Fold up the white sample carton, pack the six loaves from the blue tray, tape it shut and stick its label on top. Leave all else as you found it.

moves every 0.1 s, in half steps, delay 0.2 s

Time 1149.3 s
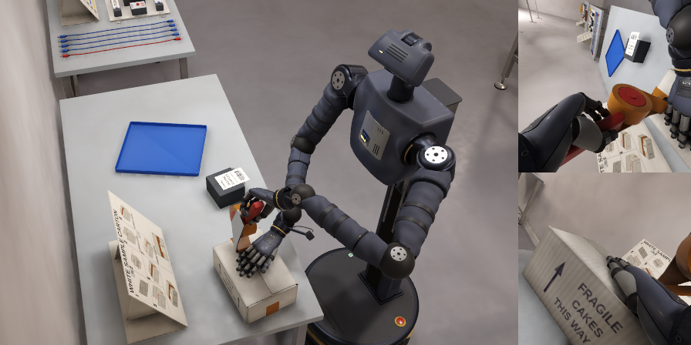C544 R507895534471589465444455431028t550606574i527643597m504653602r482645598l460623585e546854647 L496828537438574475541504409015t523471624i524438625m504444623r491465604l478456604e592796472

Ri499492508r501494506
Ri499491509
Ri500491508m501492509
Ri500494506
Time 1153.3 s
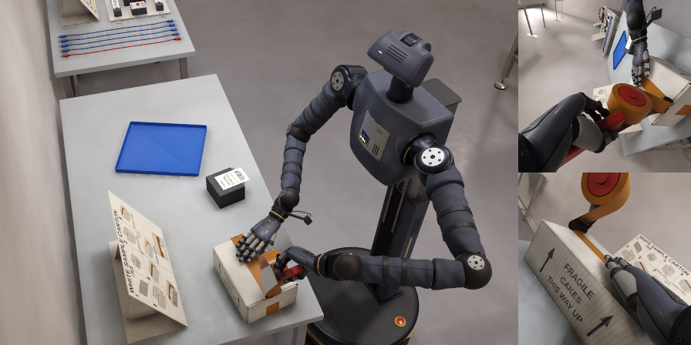C544 R506892547474591468443459429030t555604574i527643597m505653602r483645597l460623585e542851659 L521830485436576487543521412015t523471624i524438625m504444623r491466604l478456604e638791463

R496524499 L525528449520500508500
R496526501 L520530453518500509500
R498526501t502500500i500498502r499498502 L509522465515500507500
R499526503t502499501i500498503m500497503 L504514475513500506500e504520505
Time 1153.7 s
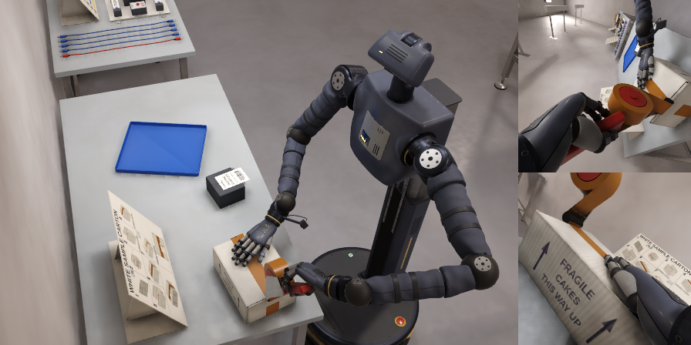C544 R503895545473590467443457430031t555604574i527645595m505655600r483646596l460623585e543852657 L526835476431573498541536416015t523472625i524440625m504444623r491466604l478456604e643794464

Rt501499501r500498503 L502506487e501516504
R497524503t499500502m500496504r500498503
Rr500497504
Ri500497504
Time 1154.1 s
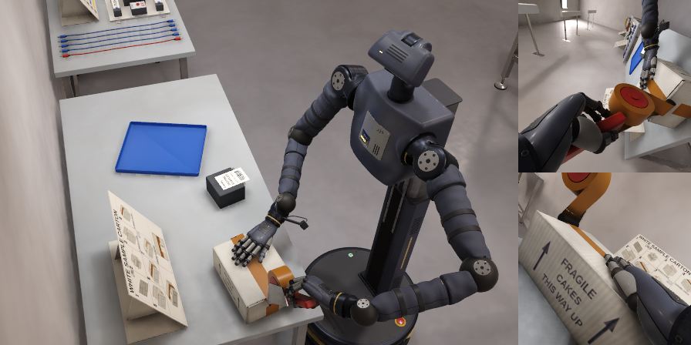C544 R503895545473590465444456430031t557604573i527645595m504655600r482646595l460623584e544852657 L528838472428569504539545419015t523472625i525440625m504444623r491466604l478456604e644798465

Rt499499502l501499502
Rt499499502i500496504m500496505r500497504
Rt499499502i500495506
Rt498500502i500495505m500496505l501497503
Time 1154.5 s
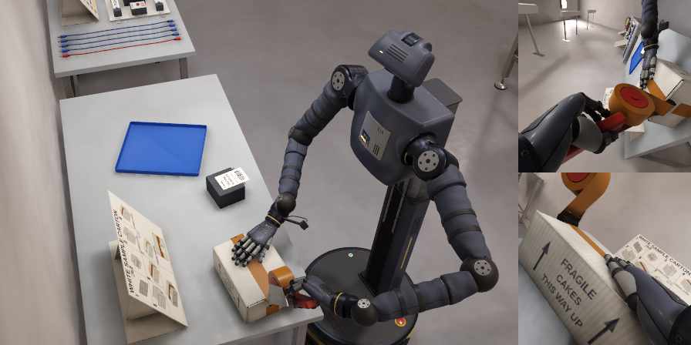C544 R503895545473590465444456430031t556604574i527645595m504655600r482646596l460623584e544852657 L528838471428569504539544419015t523472625i525440625m504444623r491466604l478456604e644798465

Ri500496503m500495506r500497503l501496504 L495500498504500501500
Ri500496504r500497504l500497503 L492502496
Rt498500501i500497503r500497503l500500499
Rt499499501i500496504r500498502
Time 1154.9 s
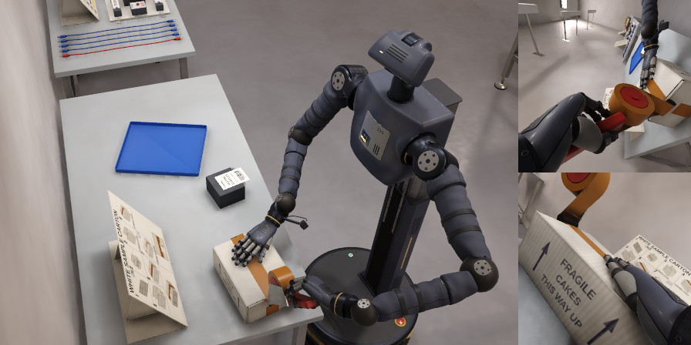C544 R503895545472589465444455430030t556604575i527644596m504654601r482646597l460622586e544852657 L528838471428569504539545419015t523472625i525440625m504444623r491466604l478456604e644798465

Rt499499502i500497503
Rt499500502i500497504r500497503l500499501
Rt498500501i499496504m500495506r500496504 L497502499
Rt499500501 L500504494505498502500
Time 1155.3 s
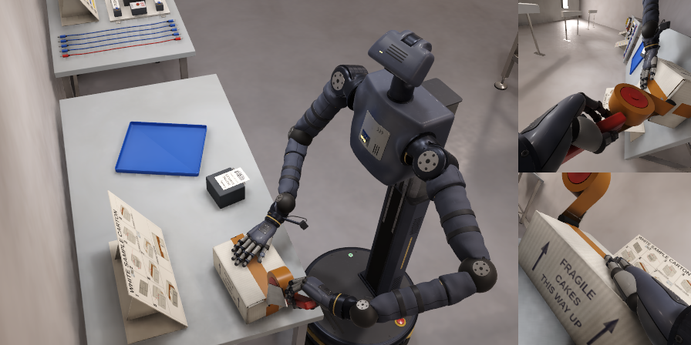C544 R503895545472589465444455430030t555604574i527644596m504654601r482646597l460623585e544852657 L528838471428569504539545420015t523472625i525440625m504444623r491466604l478456604e644798465

Rt498500501i500496504 L501508489510498503500
Rt494501501i500497504r501496504l500499502 L503514484515498506500e503526508
Rt498500501 L506518481519496506500e504536511
Rt502499501i500496505l500499501 L509522478520496508500e505540513
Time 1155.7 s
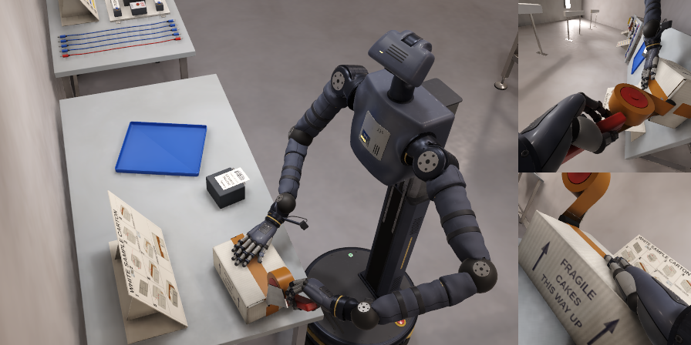C544 R503895544472589465444455430030t555604574i526644596m504654601r482645597l460622585e544852657 L528839470427568505539547421015t523472625i525440625m504444623r491466604l478456604e644799465

Rr500495505l499500500 L507522478520496508500e500540513
Rt504498501l499500500 L505526484519498506500e494540513
Rr500495506 L502528489519500506500e490540514
Rm501495505l501500500 L498528494517500507500e489540517
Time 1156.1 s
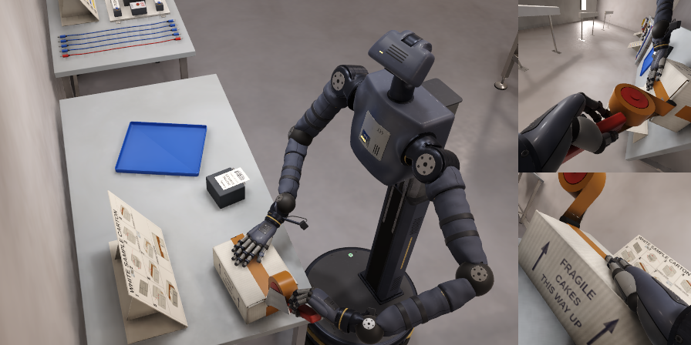C544 R503895545472589465444455430029t554605575i527644596m504654602r482645597l460622585e544852657 L530843466423563511538559429016t523473625i525440625m504444623r491466604l478456604e645807468

Rt503498501i499496505 L496530499517500507500e487542517
Rt504498500r500496505 L494530506515500506500e487544519
L491530511513500506500e486544522
Ri499497503m500495505 L492528513i495522489e488540521
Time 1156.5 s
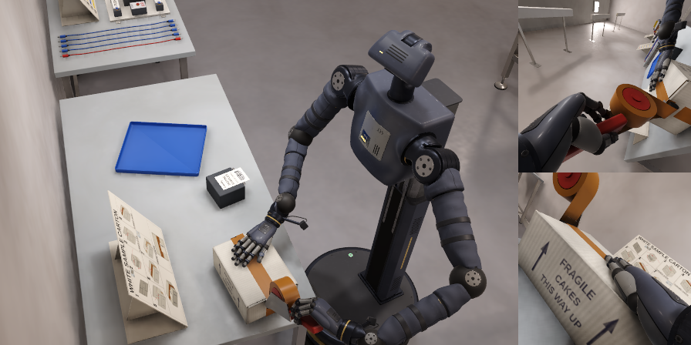C544 R503895545472589465444455431029t554604575i527644597m505654602r482645597l460623585e544852657 L531849464421559517536567435017t521475625i525442625m504444623r491466604l478456604e643814470

Rt503499501r500496504 L491528511510502503500t493462487i495520489e485536518
Rr500497503 L491522511t494462487e486530515
Ri499496504 L489514512i496520490e488526515
Rt503498500r500496504 L491508511
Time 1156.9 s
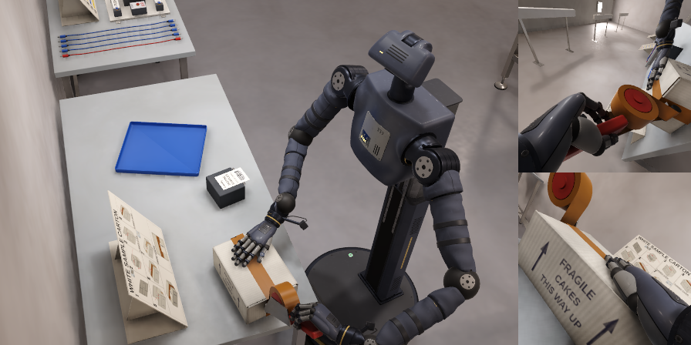C544 R503895545472589465444455431030t554604574i527644597m505654601r483645597l461623585e544852657 L531855464420558518536569437018t520477625i523444624m504444623r491466604l478456604e641821474

Rm500494506l499500500
Rr500495505
Rt505498501
Rt507497501m499493507
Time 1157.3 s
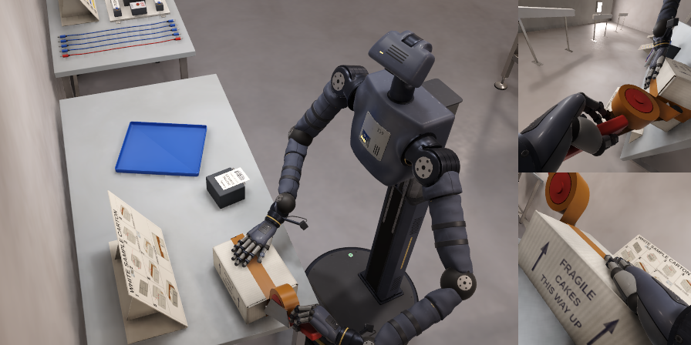C544 R503895544472589465444455431030t555604574i527644596m505654601r483645597l461623585e544852657 L531857464420558518536569437018t520477625i526445624m504444623r491466604l478456604e640823475

Rt505498501
Rt500500501i499496505m500493507l501500500 L492498509
L495494504511498501500
Rt498500501m500493508 L497486497511496494500e507500502
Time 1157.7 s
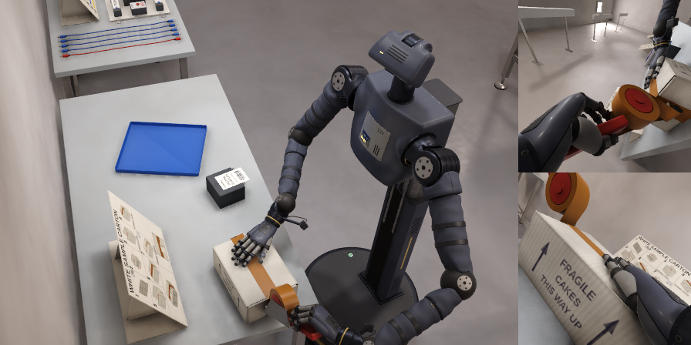C544 R503895544472589465444455431031t559603574i527643597m504653602r482645597l460623585e544852657 L531857464420558518536569437018t520477625i526445624m504444623r491466604l478456604e640823475

Rt498500501 L502470487505494490500e513490495
Rt497500501i500496504m501493508 L506456479498494488500e520478489
Rm501494507r501496505 L509446476490496489500e521470487
L507438478483500489500e520462485
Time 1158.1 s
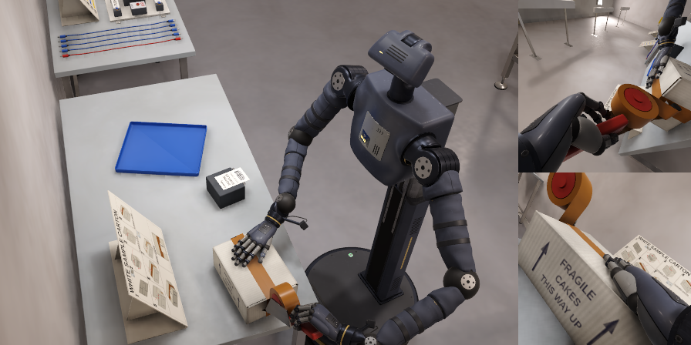C544 R503895544472589465444455430030t557603574i526644597m504653602r482645597l461623585e544853657 L531853462423562515542567438017t521476625i526444624m504444623r491466604l478456604e642822474

Rt499500501 L506432479479500488500e519452481
Rm500494506 L506428479477500489500e518442477
L506424481480500490500i493521489e514440478
L507424483482500491500
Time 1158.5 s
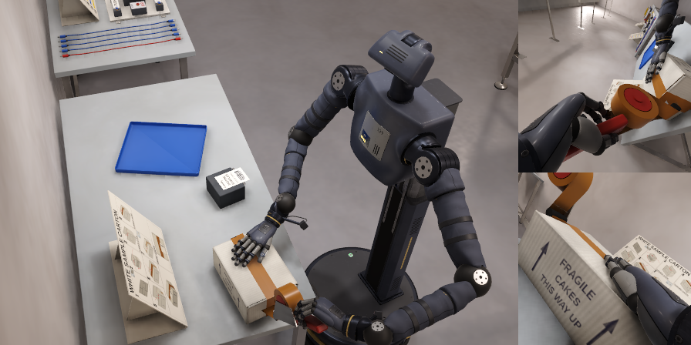C544 R503895544472589465444455430030t556604574i527643597m505654602r483645598l461623585e544852657 L534841458429571505548553430017t521476625i526444624m504444623r491466604l478456604e646813471

Rt499500501 L504438486487500494500
L501456489492500494500
L498476494
L497492497500500500500
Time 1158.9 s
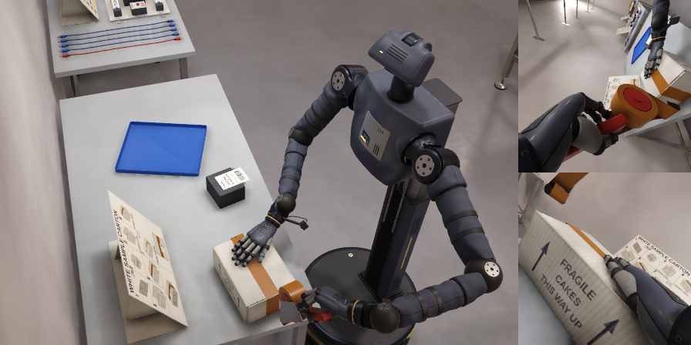C544 R503895544472589465444455431030t556604574i527643597m504654602r482645597l461623585e545852657 L536828454433574496551541424017t521476625i525443624m504444623r491466604l478456604e649802467

hold
hold
R503512509m501494507e481490506 L496486499
R510492518 L496468501502500499500
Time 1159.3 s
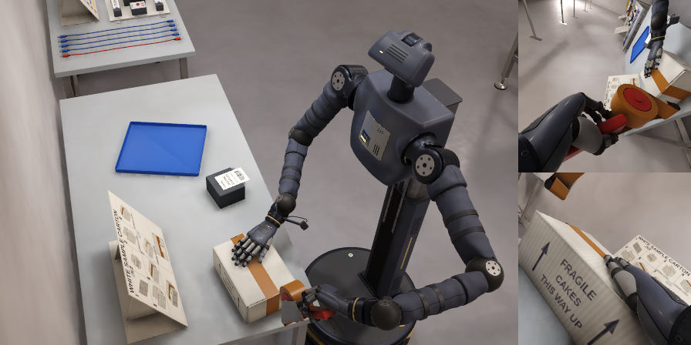C544 R503895544472589465444455431030t556604574i526644597m504654602r482645597l461623585e545852657 L536825453434575494551539423017t521476625i525443624m504444623r491466604l478456604e649800467

R518460528 L494448502501498497500
R526430540m500495505 L491440505502496495500
R526408550t501500499i500502498m500501499r500501498 L483448512507490489500
R519406555i500503497m499505495r499503496e473466556 L472468516509486484500
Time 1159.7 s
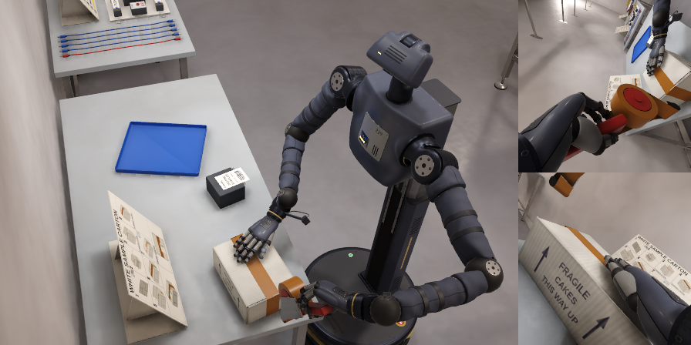C544 R505890548474591468443458429026t555604575i526640600m505648608r483641602l461623585e542851660 L535818453436576494553538424017t521476625i525443624m504444623r491466604l478456604e649799466

R502414554i500503497m499505494r499504496e467460553 L456484519514480478500
R483424550i500502498e464456550 L444492528517476475500
R464430548m500501498r500501499 L440494535518474473500
R449432549 L444496540521472474500
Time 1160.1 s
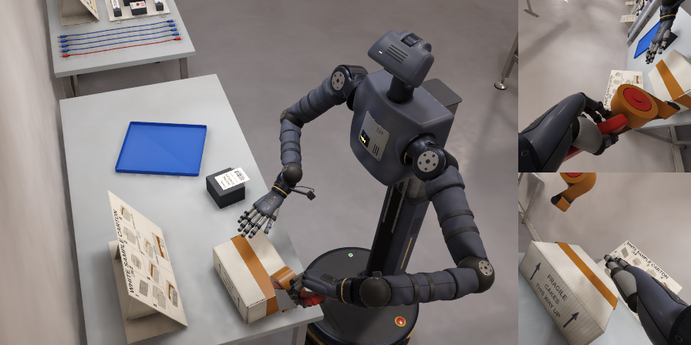C544 R508871559474591468443459429029t556604574i526643598m504652604r482645598l461623585e537844672 L528812457448585492566535434017t521476625i525443624m504444623r491466604l478456604e642797464

R440430554 L450498540521472476500
R437428557 L458500538522476478500
R438426561 L465502535521478480500
R437428564 L470506536521478482500
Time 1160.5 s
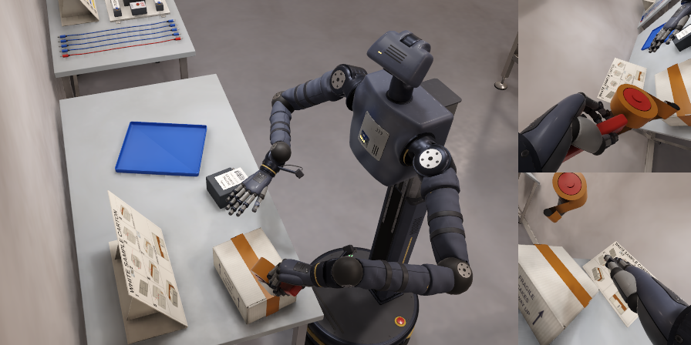C544 R496856570474591468443459429030t556604574i526644597m504653602r482645598l461623585e529832682 L517813465466594496583528453017t521475625i525443625m504444623r491466604l478456604e628798463

R440428567 L475508538524476483500
R444428570e495406561 L482510540526476485500
R448430571 L487512542526476485500
R449432568 L492516545528476484500
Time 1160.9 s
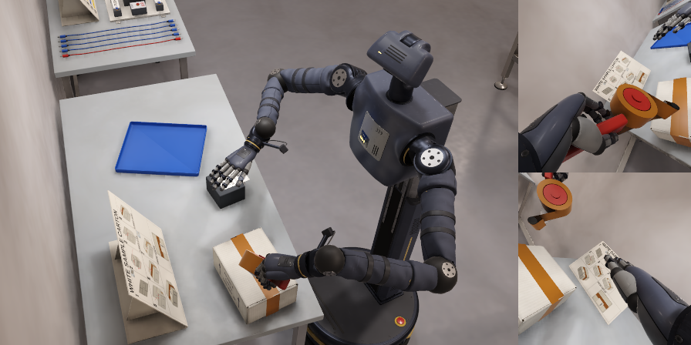C544 R483841584474591468443459429030t556604574i526644597m504653602r482645598l461623585e525815694 L511815473480598507593521471017t521475625i525443625m504444623r491466604l478456604e619798464

R455440562 L498518549531474485500
R462448555 L505524553535472486500
R473460545 L516530560538470487500
R482472534 L526532563539468489500e531510498
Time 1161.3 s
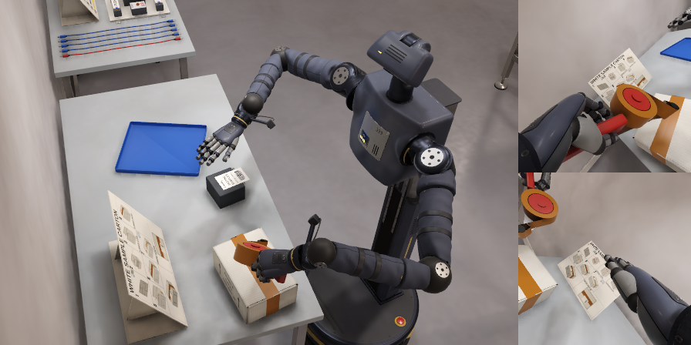C544 R474828596474591468443459429030t556604574i526644597m504653602r482645598l461623585e527798705 L510819482488597521598515490017t521475625i525443625m504444623r491466604l478456604e615799465

R491484518 L533536567541468490500
R496492508 L542540568542468492500
L547544571543470496500
L552546571542470498500
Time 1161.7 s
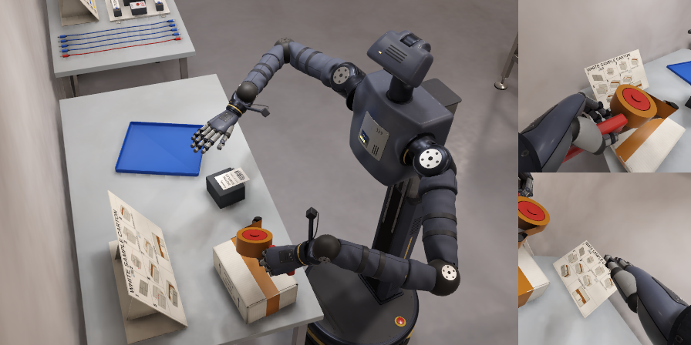C544 R469822604474591468443459429030t556604574i526644597m504653602r482645598l461623585e529791709 L516827498488587547598503519017t521475625i525443625m504444623r491466604l478456604e621802465

L552548567540470501500
L550546561537472502500
L541534545530478502500
L527522529520486504500
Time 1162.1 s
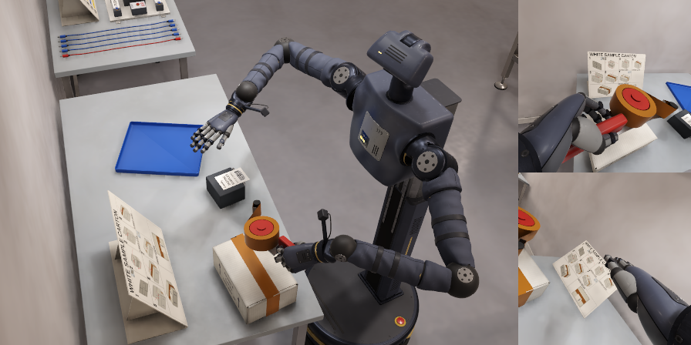C544 R469821604474591468443459429030t556604574i526644597m504653602r482645598l461623585e529791709 L524836511478573564593495537017t521475625i525443625m504444623r491466604l478456604e635805466

L512510511511494502500
hold
L500498500
hold
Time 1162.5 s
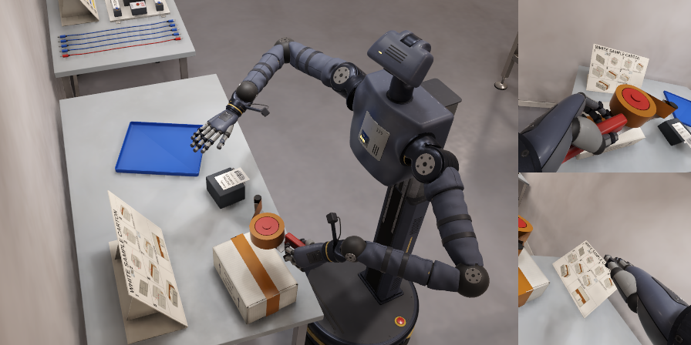C544 R469822604474591468442459429030t556604574i526644597m504653602r482645598l461623585e529791709 L530841518470563572588489547016t521475625i525442625m504444623r491466604l478456604e642807467

R503498501
R503488501e501486502 L500486500e499486498
R501472502e501472502 L500470500e499470498
R500460500e500462500 L500456500e502460499
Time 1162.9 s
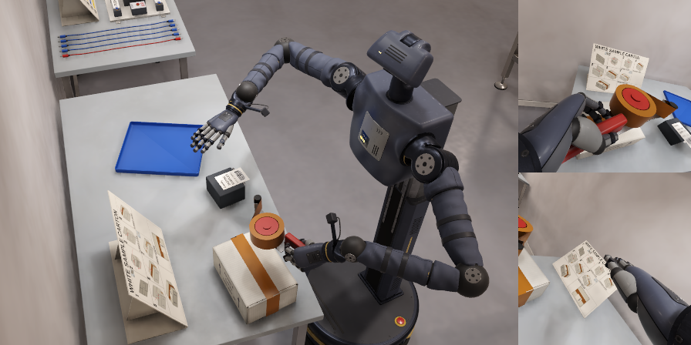C544 R469821604474591468442459429030t556604574i526644597m504653602r482645598l461623585e529791709 L530841518470563572588489546016t521475625i525442625m504444623r491466604l478456604e642807467

R501454502e500458500 L503454501e503456501
R503458501e500456500 L503456501e503456501
R503470501e500464500 L502468499e503464501
Le501484502
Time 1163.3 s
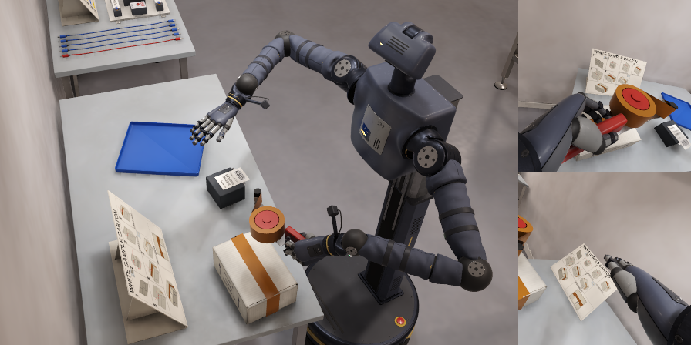C544 R469812604474591468443459429030t556604574i526644597m504653602r482645598l461623585e529784709 L530832518470563572588489546016t521475625i525442625m504444623r491466604l478456604e642800467

R500498500 L500496500
hold
hold
hold
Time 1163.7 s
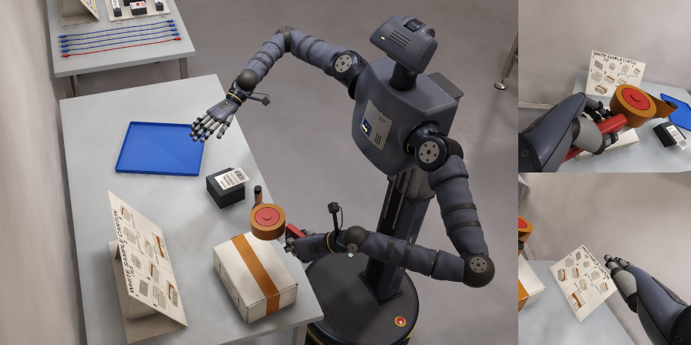C544 R469810604474591469442459429030t556604574i526644597m504653602r482645598l461623585e529779709 L530830518470563572588489546016t521475625i525442625m504444623r491466604l478456604e642795467

B501500499
B504500493
B511500482
B519499468
R494504502 L494500502501500502500 B526499456
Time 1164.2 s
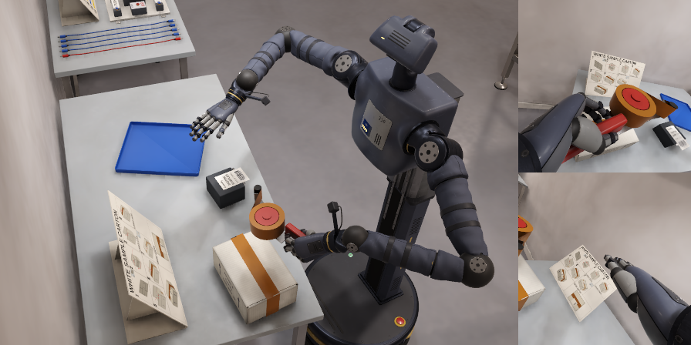C544 R469810604474591469442459429030t556604574i526644597m504653602r482645598l461623585e529779709 L530829519470563572588489546016t521475625i525442625m504444623r491466604l478456604e641795467

L492500503 B532498446
R497502503 B537498438
R499500504 L497498503 B541497431
L499498503 B544497426
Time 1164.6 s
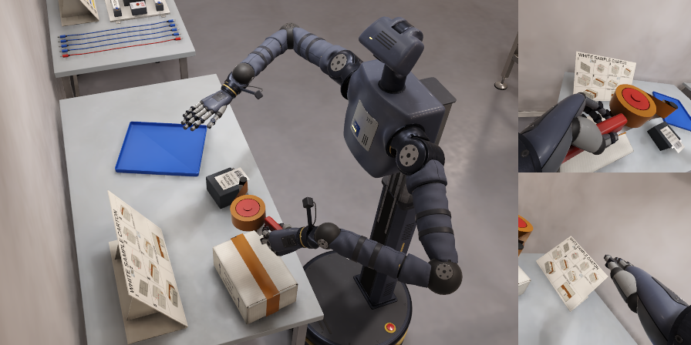C544 R461810619470591472434459437030t556604574i526644597m504653602r482645598l461623585e534779716 L510829526479563575593489535016t521475625i525442625m504444623r491466604l478456604e615795461

B546497423
B546497423
B546497423
B544497426
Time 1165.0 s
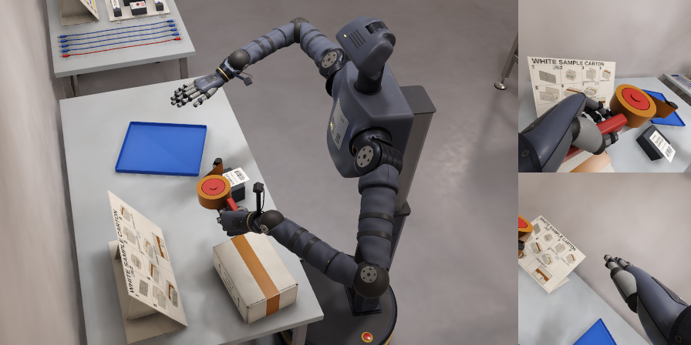C544 R452810643466591478423459450030t556604574i526644597m504653602r482645598l461623585e543779726 L483829543494563578598489517016t521475625i525442625m504444623r491466604l478456604e567796460

B540497433
B535498441
B530498451
B523499461
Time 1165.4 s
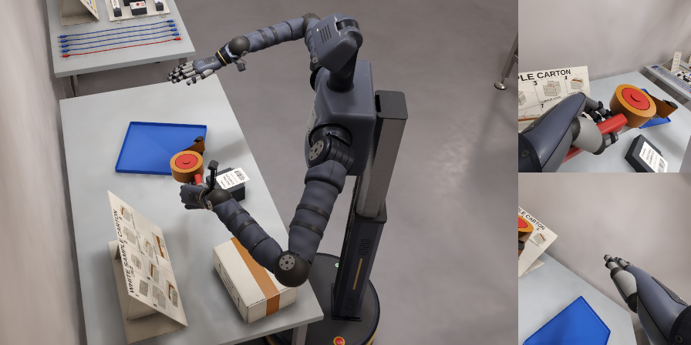C544 R447810676462591487413460471030t556604574i526644597m504653602r482645598l461623585e555779733 L452830572513563577599489492016t521475625i525442625m504444623r491466604l478456604e520796468

R503496497 B516499473
L504496494 B509499486
R502496495
L504496494
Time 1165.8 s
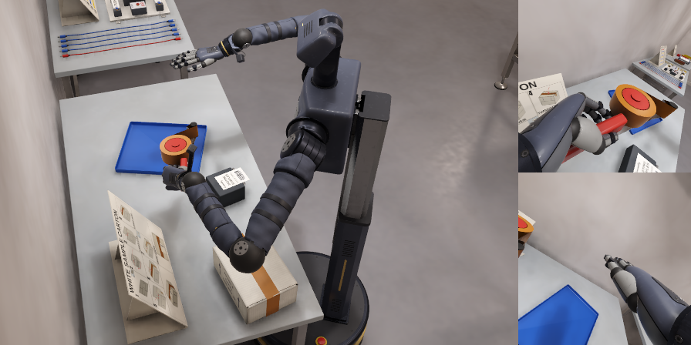C544 R447810692460591491411459481030t556604574i526644597m504653602r482645598l461623585e561779736 L441830587522563575598489481016t521475625i525442625m504444623r491466604l478456604e495796477

hold
L502496499
hold
hold
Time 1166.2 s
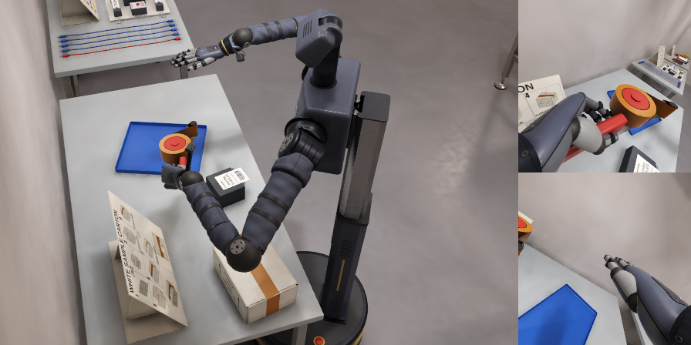C544 R447810693460591492410459482030t556604574i526644597m504653602r482645598l461623585e561780736 L440830589523563574597489480016t521475625i525442625m504444623r491466604l478456604e493795478

R502500499
hold
hold
hold
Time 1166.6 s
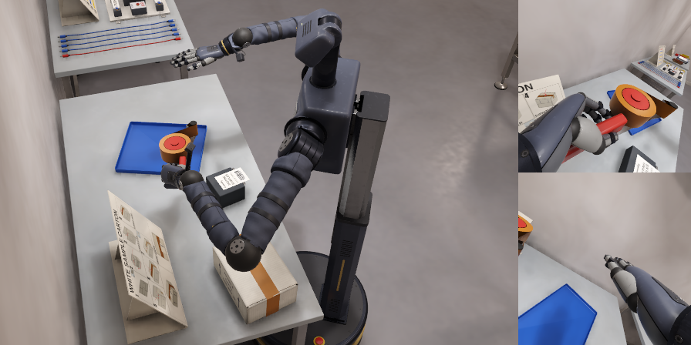C544 R447810694460591492410459482030t556604574i526644597m504653602r482645598l461623585e561780736 L440829589523563574597489479016t521475625i525442625m504444623r491466604l478456604e493795478

L500512500 B500500500
L501528502
L501552502
L499572504
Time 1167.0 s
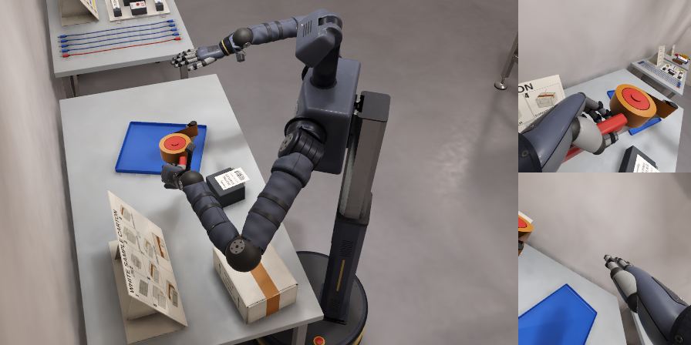C544 R448810694460591492410459482030t556604574i526644597m504653602r482645598l461623585e561780736 L440830589523563574597490479016t521475625i525442625m504444623r491466604l478456604e493796478

L499590503
L499596504
L498598505503502501500
L498598507
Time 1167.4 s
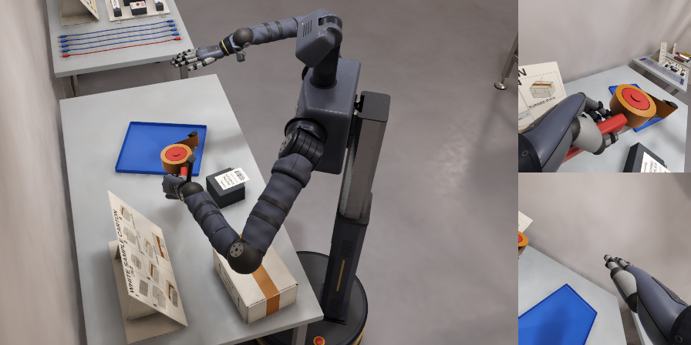C544 R448810693460591492410459482030t556604574i526644597m504653602r482645598l461623585e561780736 L440845590523563574597489479016t521475625i525442625m504444623r491466604l478456604e494802481

L499592504
L501582502
L498560501
L499536503
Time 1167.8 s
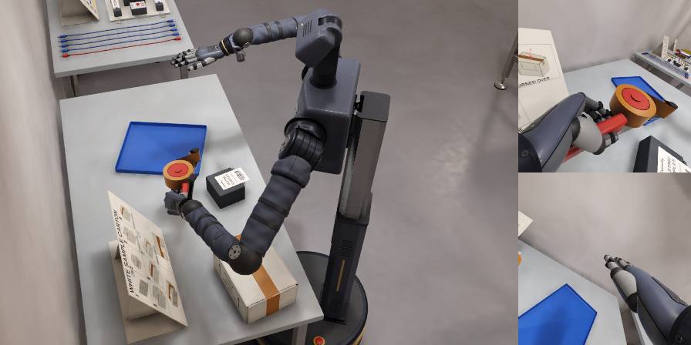C544 R448810694460591492410459482030t556604574i526644597m504653602r482645598l461623585e561780736 L439864591524562574597489478016t521475625i525442625m504444623r491466604l478456604e494811486

L501516502
hold
hold
hold
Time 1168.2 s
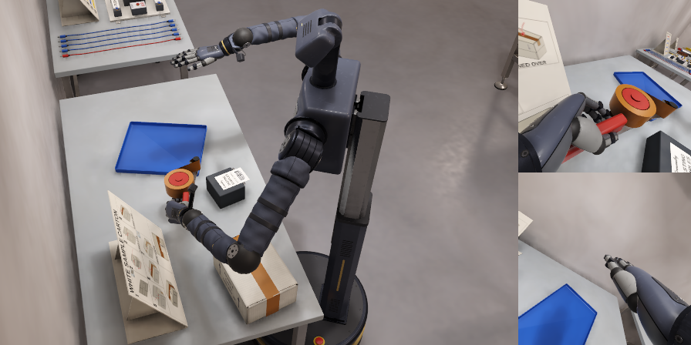C544 R448810694460591492410459482030t556604574i526644597m504653602r482645598l461623585e561780736 L439876592524563574597490478016t521475625i525442625m504444623r491466604l478456604e494814489

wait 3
L502496499
L506494500
L506494500
hold
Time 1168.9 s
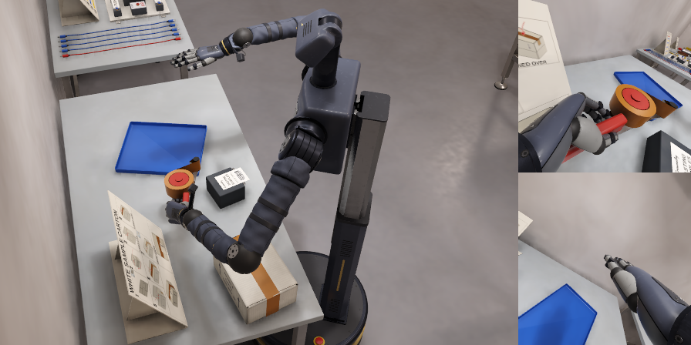C544 R448810694460591492410459482030t556604574i526644597m504653602r482645598l461623585e561780736 L439876591523563574597490478016t521475625i525442625m504444623r491466604l478456604e494814489

hold
L500504500503502501500
L499514496503502503500
L498528494503502503500e473484507
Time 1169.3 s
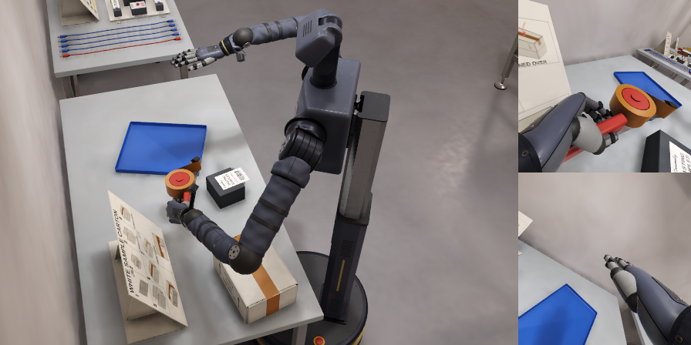C544 R448810694460591492410459482030t556604574i526644597m504653602r482645598l461623585e561780736 L440876591523563574597490478016t521475625i525442625m504444623r491466604l478456604e494814489

L500538494505502502500e452470514
L496546493506502504500e436462522
L494552489504502505500e441472531
L501550496e458490533
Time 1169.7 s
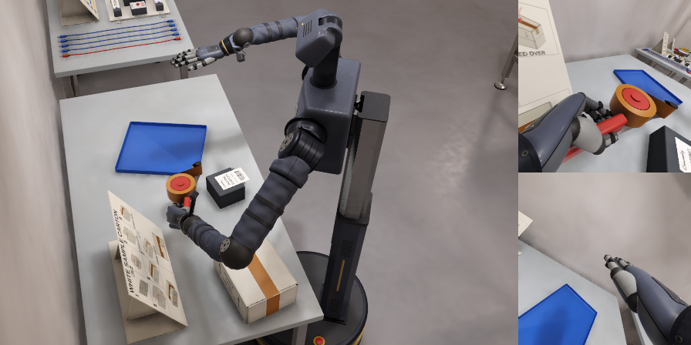C544 R448810693460591492410459482030t556604574i526644597m504653602r482645598l461623585e561780736 L439883590523562575597492476016t521475625i525442625m504444623r491466604l478456604e488811490

L501548497e475506532
L502540499e486512526
L502532499e493512522
L500524500e495512516
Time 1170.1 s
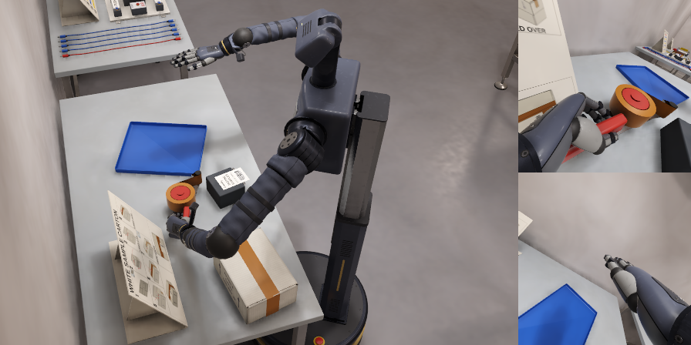C544 R448810694460591492410459482030t556604574i526644597m504653602r482645598l461623585e561780736 L438894589524561575597493475016t521474625i525442625m504444623r491466604l478456604e479808497

L500518500e498510513
L500512500e499508509
L502506499e498504507
L502504499
